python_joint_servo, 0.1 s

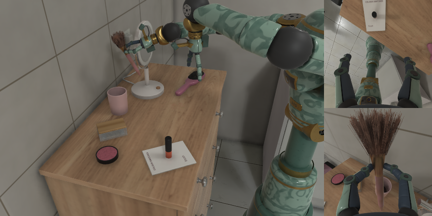R joints 79 61 -76 90 -151 37 -40, 577 -306 281, 96 -4 -28, 0 -99 15, 14, tips 0 -12 96, 0 13 96. L joints 110 6 -91 70 -72 98 -25, 411 -47 297, 0 0 -100, 0 -100 0, 83, tips 0 50 96, 0 -49 97. Torso joints 617. Camera 649 629 641, -17 -82 -55, -97 22 -3
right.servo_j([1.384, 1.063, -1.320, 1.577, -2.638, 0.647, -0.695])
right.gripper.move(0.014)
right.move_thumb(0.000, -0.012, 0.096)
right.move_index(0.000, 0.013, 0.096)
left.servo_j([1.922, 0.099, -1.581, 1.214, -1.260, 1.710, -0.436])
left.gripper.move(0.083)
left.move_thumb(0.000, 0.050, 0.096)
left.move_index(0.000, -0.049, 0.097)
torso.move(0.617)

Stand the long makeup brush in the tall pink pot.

right.servo_j([1.331, 1.013, -1.275, 1.517, -2.806, 0.562, -0.689])
right.gripper.move(0.000)
right.move_thumb(0.000, 0.000, 0.091)
right.move_index(0.000, -0.004, 0.089)
left.servo_j([1.923, 0.098, -1.580, 1.214, -1.260, 1.711, -0.435])
